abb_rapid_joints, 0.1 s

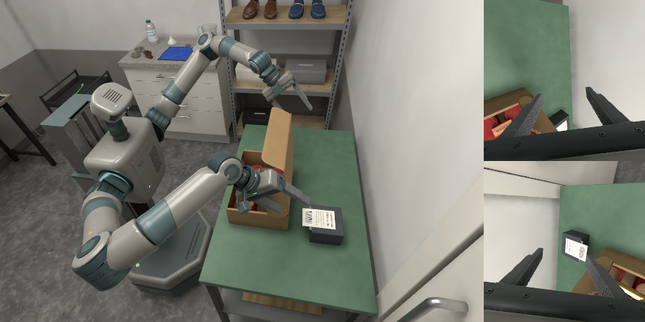R joints 128 44 -102 94 -86 67 -37, 740 -231 271, 65 19 -73, -76 8 -65, 92. L joints 141 39 -124 93 -74 53 -41, 742 231 268, 64 -20 -74, 76 8 64, 92. Torso joints 462. Base. Camera 726 -698 929, -18 68 -71, 98 19 -7
T_ROB_R: MoveAbsJ [127.9,43.6,-102.2,93.5,-86.2,66.8,-36.8], vmax, fine, tool0;
T_ROB_R: g_MoveTo 91.8;
T_ROB_L: MoveAbsJ [140.6,39.4,-123.9,93.0,-74.1,53.4,-40.7], vmax, fine, tool0;
T_ROB_L: g_MoveTo 92.3;
Set_torso [461.7];
Set_base [0.0,0.0,0.0];

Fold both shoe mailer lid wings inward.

T_ROB_R: MoveAbsJ [130.0,42.2,-102.8,98.4,-86.0,67.5,-29.4], vmax, fine, tool0;
T_ROB_L: MoveAbsJ [142.4,38.5,-123.0,98.4,-75.8,53.7,-32.5], vmax, fine, tool0;
Set_base [0.0,-0.1,0.0];
